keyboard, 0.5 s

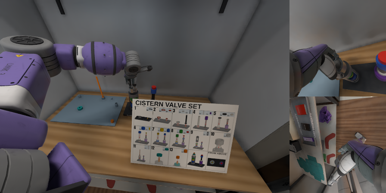R 121 664 -100, -75 12 65, 21 97 6, 96, tips 15 -12 123, 21 106 124, 4 106 125, -13 107 122. L -74 328 514, -1 100 0, 33 0 -94, 42, tips 15 -17 124, 24 -74 125, 6 -74 125, -10 -43 56. Base. Head 35 37. Camera 1341, 0 61 79, 100 0 0

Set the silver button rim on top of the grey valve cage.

L> f1 s1 e56 x15 thumb 0 -1 -1
